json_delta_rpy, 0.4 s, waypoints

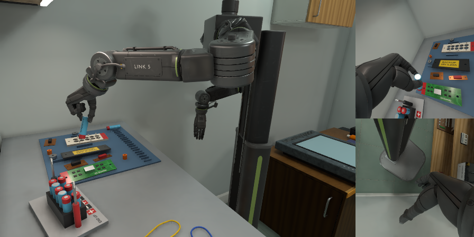R 87 -249 804, -5 -60 -80, 10 79 -60, 81, tips 13 -10 103, 18 89 104, 3 90 105, -11 90 102, -24 88 86. L 531 334 1060, 3 -20 -98, -96 26 -8, 6, tips 13 -26 105, 14 -51 106, 6 -37 53, -8 -36 47, -18 -35 43. Base. Camera 302 1015 1285, -6 -95 -31, -100 5 3

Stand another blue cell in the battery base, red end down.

{"right": {"position": {"x": 0.1, "y": -0.1, "z": -0.1}, "thumb": {"thumb_x": -0.1, "thumb_y": 0.0, "thumb_z": 0.0}}, "left": {"position": {"x": 9.2, "y": 102.8, "z": -0.5}, "rotation": {"roll": -15.3, "pitch": 6.5, "yaw": 9.7}, "grip": 0.00, "thumb": {"thumb_x": 3.0, "thumb_y": -14.0, "thumb_z": -4.0}, "index": {"index_x": 1.8, "index_y": 14.2, "index_z": -4.9}, "middle": {"middle_x": 0.0, "middle_y": -0.1, "middle_z": 0.0}, "ring": {"ring_x": -0.1, "ring_y": -0.2, "ring_z": -0.1}, "little": {"little_x": 0.3, "little_y": 0.0, "little_z": -0.1}}, "base": {"forward": -0.1, "left": 0.1, "turn_left": 0.0}}
